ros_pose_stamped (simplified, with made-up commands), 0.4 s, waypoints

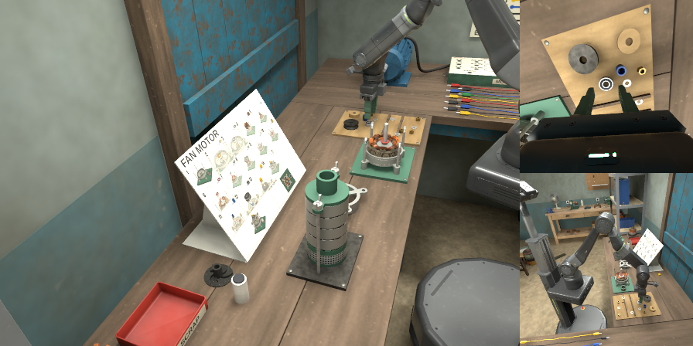R 580 -12 59, -1 0 -100, 22 -98 0, 44. Base. Camera -145 1156 726, 63 -54 -56, -69 -72 -9
pose: {position: {x: 0.5800, y: -0.0124, z: 0.0585}, orientation: {x: -0.994, y: -0.108, z: 0.003, w: 0.000}}
gripper: {position: 0.0440}
base: {forward: 0.0000, left: 0.0000, turn_left: 0.000}

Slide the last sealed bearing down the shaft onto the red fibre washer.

pose: {position: {x: 0.5800, y: -0.0122, z: 0.0227}, orientation: {x: -0.994, y: -0.108, z: 0.001, w: -0.001}}
base: {forward: -0.0001, left: 0.0001, turn_left: 0.000}
